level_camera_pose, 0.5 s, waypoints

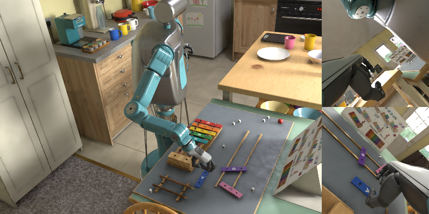R 96 1042 1051, 0 100 0, 87 0 -50, 20, tips 17 23 106, 17 71 107, 6 43 74. L 129 917 2020, 50 64 -58, -42 76 49, 19, tips 16 -23 106, 17 -71 108, 7 -44 74. Base. Camera 1098, -5 54 84, 100 9 0
R524761513500600500587500450020t500500500i500500500m500500500 L532729755550564442458576549019t500500500i500500500m500500500 B500500500

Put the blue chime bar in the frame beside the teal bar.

R524773512500600500586500449020 L532729755550564442458576549020
